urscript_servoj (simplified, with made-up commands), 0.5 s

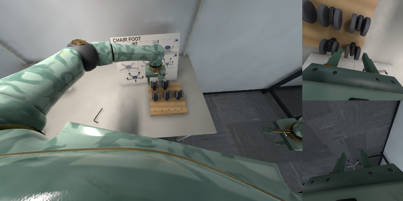R joints 5 100 -42 120 70 -68 -39, 289 -542 124, 9 -36 -93, 97 24 0, 42. L joints 79 13 -98 68 107 -88 98, 515 67 95, -3 -1 -100, -27 96 0, 62. Torso joints 379. Base. Camera 114 12 616, 45 9 -89, 19 -98 0
right: servoj([0.0877, 1.7407, -0.7359, 2.0872, 1.2205, -1.1876, -0.6860])
right: rq_move(158)
left: servoj([1.3782, 0.2299, -1.7083, 1.1874, 1.8653, -1.5423, 1.7181])
left: rq_move(112)
set_torso([0.379])
set_base([0.000, 0.000, 0.0000])

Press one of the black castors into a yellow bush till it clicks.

left: servoj([1.3150, 0.2010, -1.7108, 1.1094, 1.8092, -1.4861, 1.6630])
set_base([0.000, 0.000, -0.0003])
